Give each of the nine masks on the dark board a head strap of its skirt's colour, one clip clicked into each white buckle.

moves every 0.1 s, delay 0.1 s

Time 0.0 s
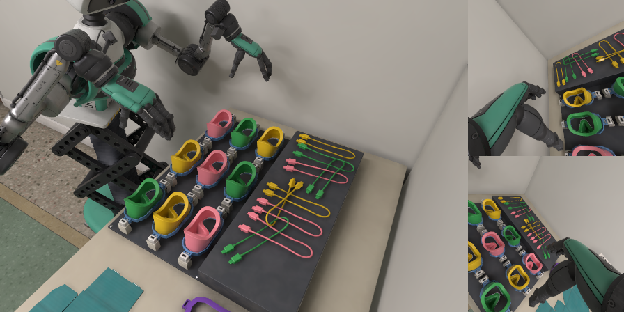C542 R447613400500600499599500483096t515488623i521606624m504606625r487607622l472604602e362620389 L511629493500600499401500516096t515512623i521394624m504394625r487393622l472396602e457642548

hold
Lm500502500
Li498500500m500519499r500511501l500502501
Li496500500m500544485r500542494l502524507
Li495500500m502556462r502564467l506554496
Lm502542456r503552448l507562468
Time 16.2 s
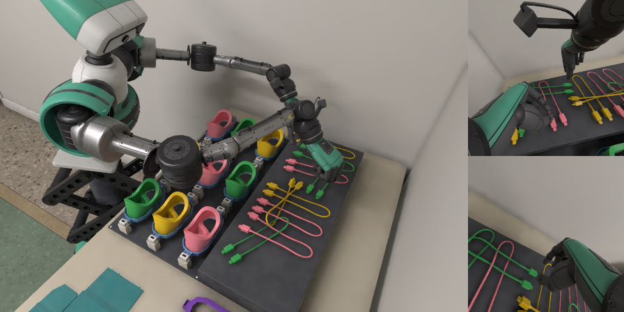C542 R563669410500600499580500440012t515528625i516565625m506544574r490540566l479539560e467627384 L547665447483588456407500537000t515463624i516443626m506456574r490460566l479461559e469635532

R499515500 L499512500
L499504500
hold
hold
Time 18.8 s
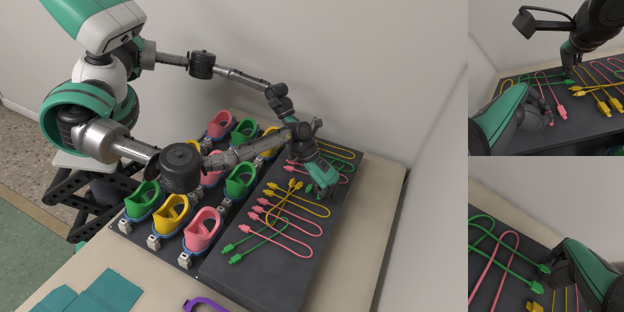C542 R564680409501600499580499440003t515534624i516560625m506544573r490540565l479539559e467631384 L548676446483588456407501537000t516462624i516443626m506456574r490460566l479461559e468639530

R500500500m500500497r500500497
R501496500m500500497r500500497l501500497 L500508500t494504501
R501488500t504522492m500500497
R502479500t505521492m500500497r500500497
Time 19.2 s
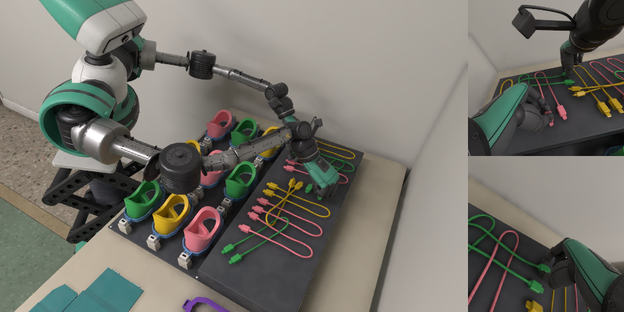C542 R564678409500600499580499440001t513535624i519559625m506544569r490540562l479539555e467630384 L548676446483588456407501537000t516462624i516443626m506456574r490460566l479461559e468639530

R501477500m500500497r500500497l500500498
R501482500
R501490500t505521492m500500497r500501497l500500498 Lt494505501
hold
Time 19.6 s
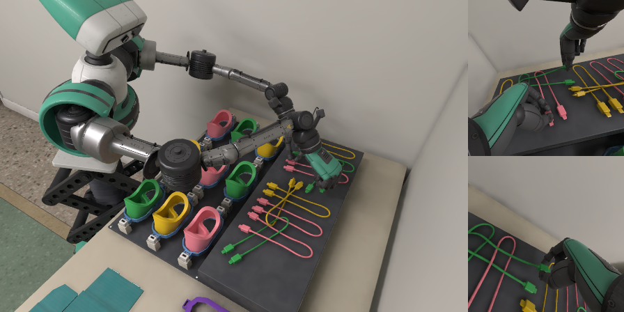C542 R564670409501600499580499440002t514535624i519559625m506544566r490540559l479539553e468628384 L547676446483588456407501537000t516462624i516443626m506456574r490460566l479461559e468639530

hold
Rt506522492m500501498r500501499l500501499
Lt493505501
hold
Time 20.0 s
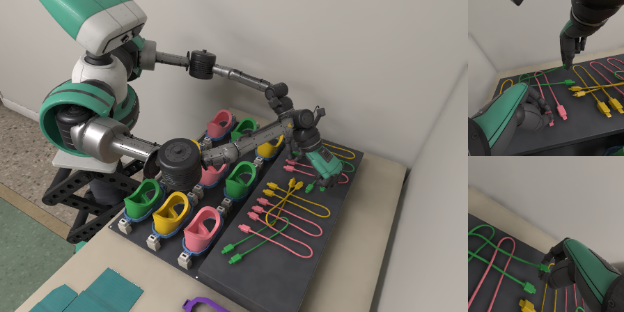C542 R564670409500600499580499440002t516535624i519560626m506545563r490541557l479540552e468628384 L548676446483588456407501537000t515462624i516443626m506456574r490460566l479461559e468639530

Rr499501499l500501499
hold
R502501499 Lt493506500
hold
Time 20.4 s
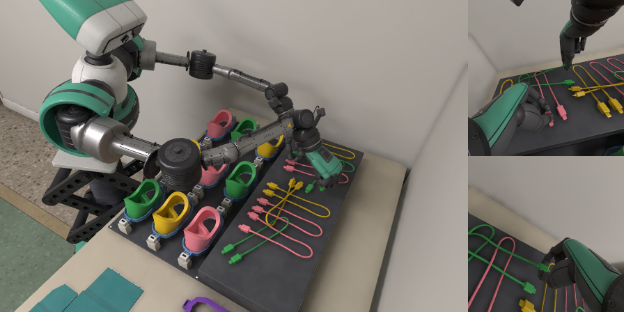C542 R564670409500600499580499440002t517535624i519560626m506545563r490542556l478541551e468628384 L548676445483588456407501537000t515462625i516443626m506456574r490460566l479461559e468639530

hold
R501501500
hold
R501500501499499500500
R501495504498497500500 Lt493506501
R502489509496494499500
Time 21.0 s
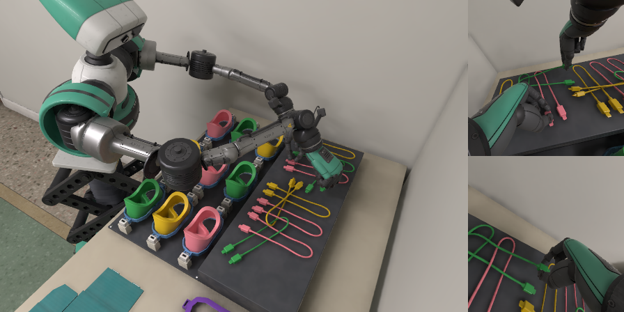C542 R564670409501600498581498441002t517535624i519560626m506545563r490542556l478541551e468627384 L548676445483588456407501537000t515463624i516443626m506456574r490460566l479461559e468639530

R504479516493490497500t505522491i501478491r500501499l500501500
R505471523490486496500e503485506
R505465527488483495500e502482506
R504464528488481494500i498477489e502483505
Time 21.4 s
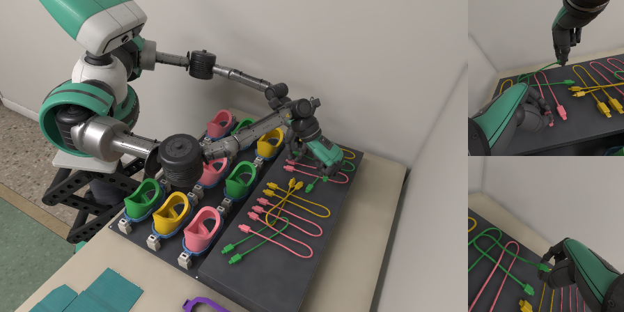C542 R565661416506599488588489454002t517535624i523559626m506545563r490543556l478542551e469622387 L548676445483588456407501537000t515463624i516443626m506456574r490460566l479461559e468639530

R504463527488481493500
R504464527489481492500
R504467528490481492500i504480492
R505470528491482493500 Lt494506502
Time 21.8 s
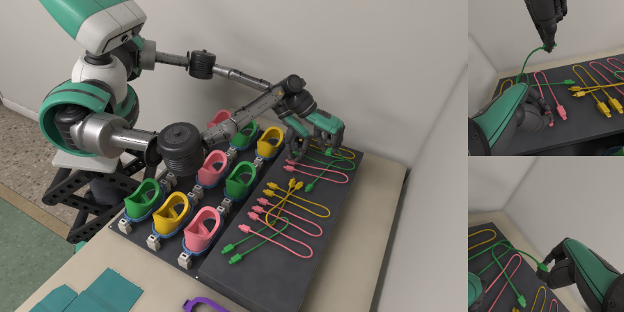C542 R567646426520595475595475481002t521535624i516559625m506545563r490543556l478542551e469617388 L547676445483588456407501537000t515463624i516443626m506456574r490460566l479461559e468639530

R505474529493484493500
R504478530494486493500t499521492i503479492
R504480530495487494500e502492508 Lt494506501
R505481530495487494500e502491509
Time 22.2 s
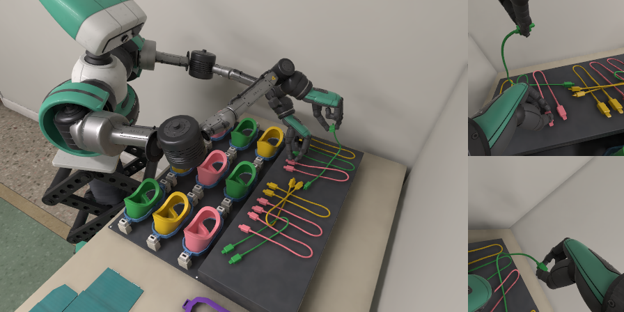C542 R569635438534589471594465505002t521535624i516560625m506545563r490543556l478542551e470614391 L548676445483588456407501537000t515462625i516443626m506456574r490460566l479461559e468639530

R505482530495487494500e502492510
R504482530495487493500t498521492i504478491e502492510
R504481530496487493500
R504481529496487493500
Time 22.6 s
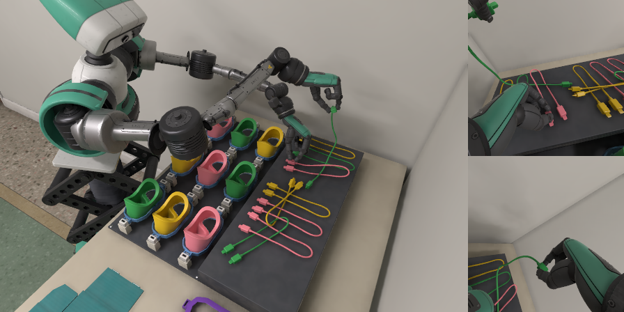C542 R571627450547584472588459524002t520535624i515560626m507545563r490543556l478542551e470611395 L548676445483588456407501537000t515463625i516443626m506456574r490460566l479461559e468639530

R504479528497487493500
R503477525497487493500
R502474522498488494500 Lt493506500
R501472519498490495500
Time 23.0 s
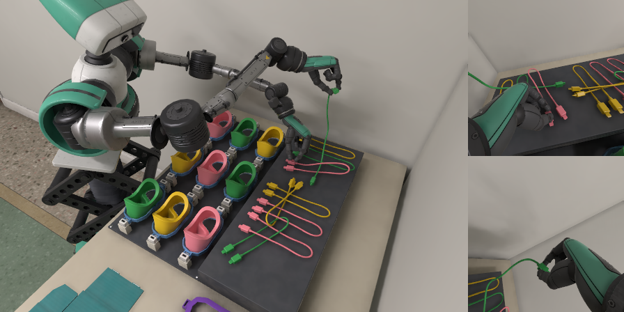C542 R572618461559577477578453542002t518535624i516560626m506545563r490543556l478542551e471609398 L548676445483588456407501537000t515462625i516443626m506456574r490460566l479461559e468639530

R501470518498490495500t499521492
R501469519498490494500
R501470518498490494500e498489506
R501469517499490495500e498486508
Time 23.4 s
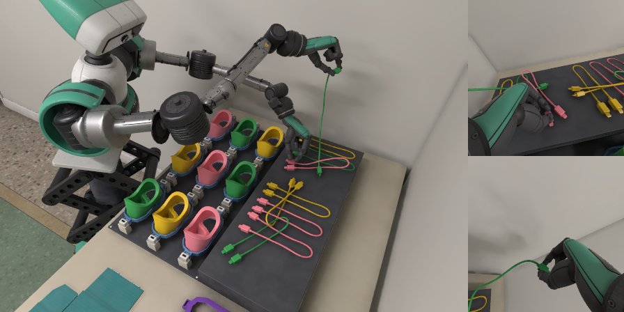C542 R572606469567572483568449553002t516535624i516560626m506545563r490543556l478542551e471605401 L548676445483588456407501537000t515463624i516443626m506456574r490460566l479461559e468639530

R501469514499491496500
R501466511499493497500
R501466506500496498500
R501465503
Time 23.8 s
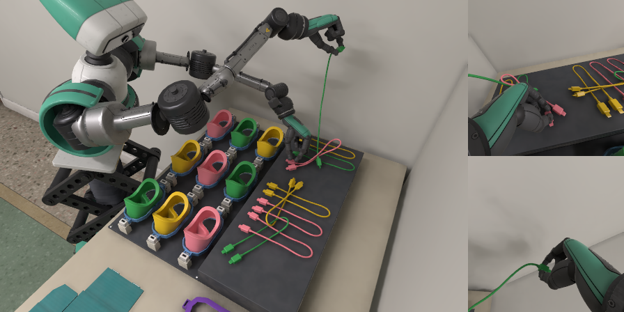C542 R572593475572568489559447561002t514535624i516560626m506545563r490543556l478542551e470600406 L548676445483588456407501537000t515463624i516443626m506456574r490460566l479461559e468639530

R501466501 Lt494505501
R501467500
R502474500
R502484500t505521492
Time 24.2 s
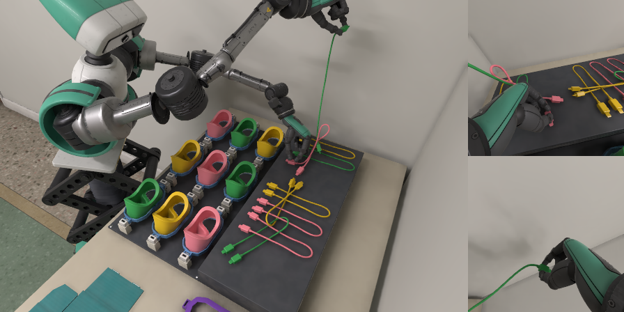C542 R572579475573568490558447561002t514535624i516560626m506545563r490543556l478542551e468594412 L547676445483588456407501537000t515463624i516443626m506456574r490460566l479461559e468639530

R502493500
hold
hold
hold
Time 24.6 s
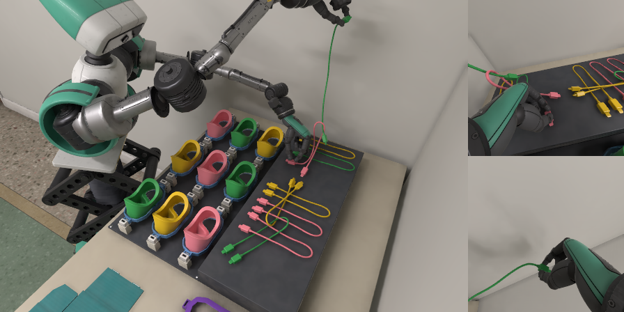C542 R572576475573568490558447561002t515535624i516560626m506545563r490543556l478542551e468593413 L547676445483588456407501537000t515462624i516443626m506456574r490460566l479461559e468639530

Lt494505501
hold
R502500499
hold
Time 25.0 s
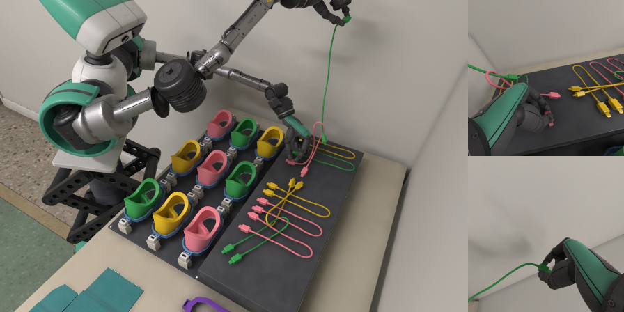C542 R572576475573568490558447561002t515535624i516560626m506545563r490543556l478542551e468593413 L547676445483588456407501537000t515462624i516443626m506456574r490460566l479461559e468639530

R502500500
hold
hold
hold
R500496501501499498500
